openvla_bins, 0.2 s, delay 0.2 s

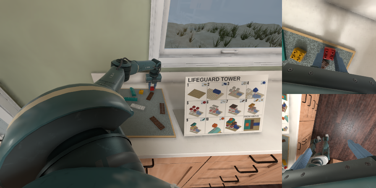R 445 100 -79, 0 80 60, 54 51 -67, 110. L 88 -54 831, -3 67 74, 99 -6 9, 31. Base. Head 57 37. Camera 497, 0 -80 -60

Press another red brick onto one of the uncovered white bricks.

128 128 128 128 128 128 255 89 122 117 127 131 130 0 128 128 128 128 128
